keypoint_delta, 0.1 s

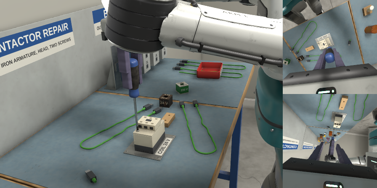R 25 219 904, -40 43 -81, 90 0 -44, 55. L -43 270 706, 0 100 0, -63 0 -78, 29. Base. Camera 478, -3 40 92, 100 7 0

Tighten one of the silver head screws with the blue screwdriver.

R500500500 L501501499517500525482500478
